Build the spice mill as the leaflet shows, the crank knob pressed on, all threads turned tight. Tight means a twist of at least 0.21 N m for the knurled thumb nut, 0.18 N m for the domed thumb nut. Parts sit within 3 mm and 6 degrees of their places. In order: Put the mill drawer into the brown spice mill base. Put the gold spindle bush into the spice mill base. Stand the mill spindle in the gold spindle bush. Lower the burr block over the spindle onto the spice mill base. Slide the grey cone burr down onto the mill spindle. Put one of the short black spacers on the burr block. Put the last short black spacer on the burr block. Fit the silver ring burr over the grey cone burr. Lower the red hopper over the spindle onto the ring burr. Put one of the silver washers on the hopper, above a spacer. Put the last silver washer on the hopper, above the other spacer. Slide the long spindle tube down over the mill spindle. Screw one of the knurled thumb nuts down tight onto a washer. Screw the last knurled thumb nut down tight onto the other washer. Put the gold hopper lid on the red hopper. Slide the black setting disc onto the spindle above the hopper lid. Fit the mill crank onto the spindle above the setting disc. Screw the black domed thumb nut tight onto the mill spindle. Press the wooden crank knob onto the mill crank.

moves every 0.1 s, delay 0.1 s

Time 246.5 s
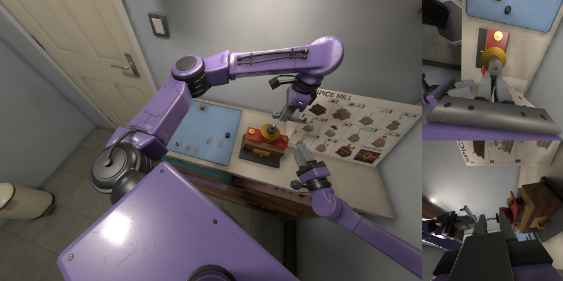C558 R585619320485500599500600500030e623572204 L569601339499600500529501596013e487560340 E540558

R495500506500500500497 L504521500
R499500501500500500497 L500513500
hold
hold
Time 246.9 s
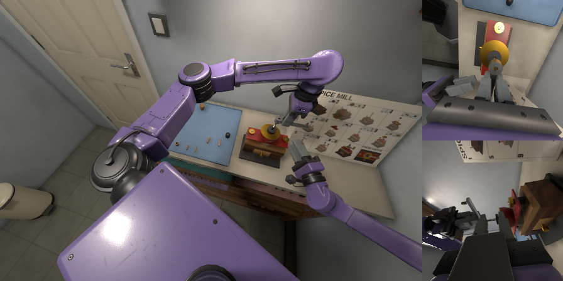C558 R583619323485500599500600500027e623573207 L573608338500600500528500596013e490564339 E540558

L500500500
hold
hold
hold
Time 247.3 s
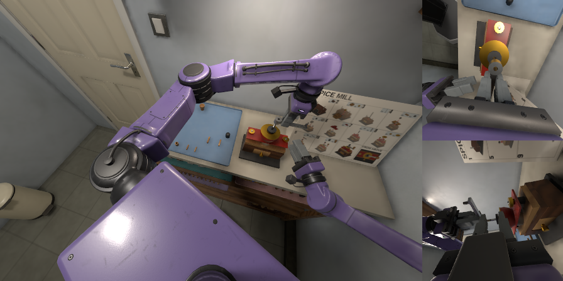C558 R583619323485500599500600500027e623573207 L573608338500600500528500596013e490564340 E540558

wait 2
L499501500
L499502500
L499503500
L499504499
L499505499
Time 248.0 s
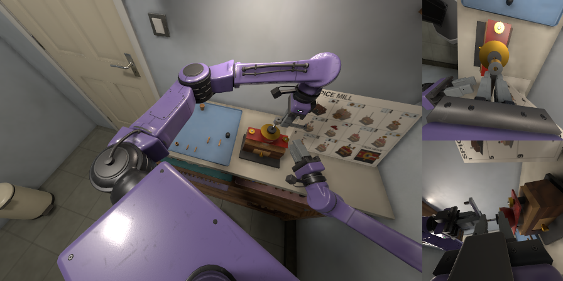C558 R583619323485500599500600500027e623573207 L572609338500600500528500596013e489564340 E540558

L499506499
L499505500
L500504500
L500503500
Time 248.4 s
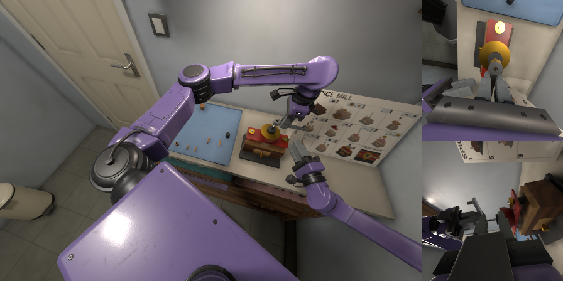C558 R583619323485500599500600500027e623573207 L572611338500600500529500596013e489565340 E540558

L500502500
hold
hold
hold
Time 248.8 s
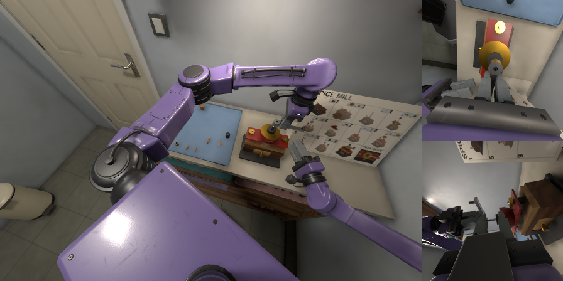C558 R583619323485500599500600500027e623573207 L572612338500600500528500596013e489566340 E540558

L500505500
L500510500
L500518500e499512501
L499521500e498515502
L499519500
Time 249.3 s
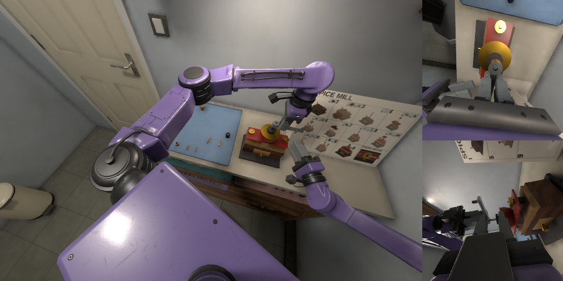C558 R583619323485500599500600500027e623573207 L572615338500600500528500596013e489567340 E540558

L499513500
hold
hold
hold
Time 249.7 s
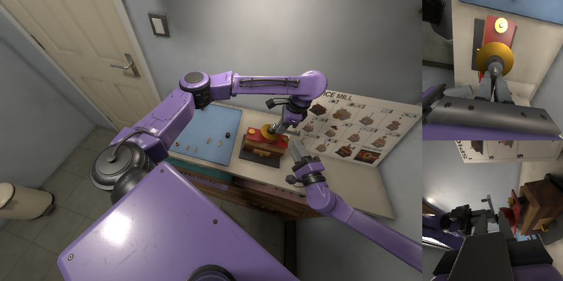C558 R583619323485500599500600500027e623573207 L572620338500600500528500596013e489571341 E540558

hold
R499500504
R499500508
R498499516
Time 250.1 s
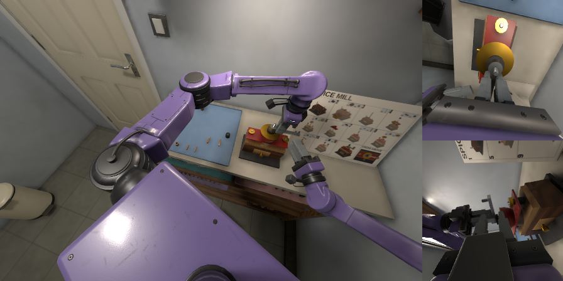C558 R583619324485500599500600500027e623573207 L572620338500600500528500596013e489571341 E540558

R497499522 L500500500
R497499526
R497500527
R497500524
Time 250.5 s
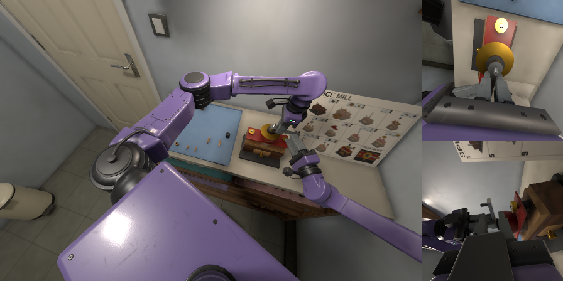C558 R582619331485500599500600500027e622573213 L572620338500600500528500596013e489571341 E540558

R497499519
R498500513
R499500508 L500500500500499499500
hold
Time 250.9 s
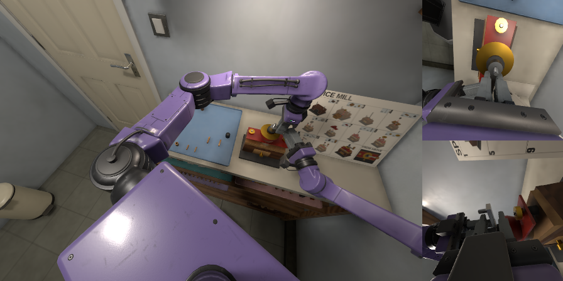C558 R581619338485500599500600500027e620574220 L572620338500600500528500596013e489571341 E540558

hold
hold
R500500500500500500473
hold
hold
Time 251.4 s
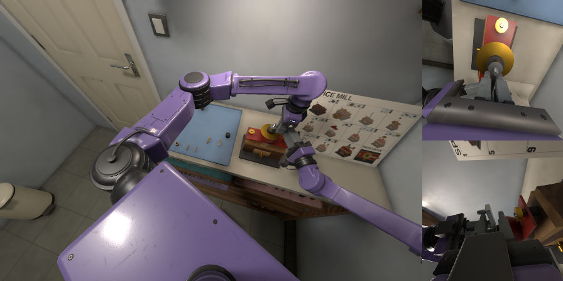C558 R581619338485500599500600500016e620574221 L572620338500600500528500596013e488571341 E540558

hold
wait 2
L500500499500500500510
L500500499500500500508
hold
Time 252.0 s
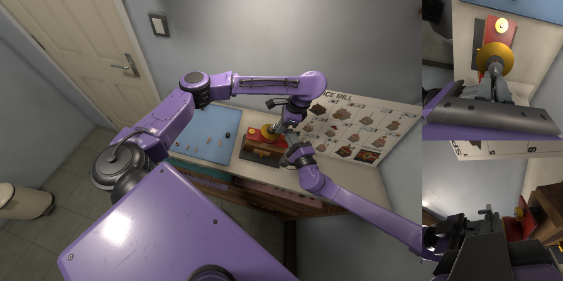C558 R581619338485499599500600501007e620574221 L572620338500600500528500596020e489571341 E540558

hold
L500496501
L500490501
L500478501
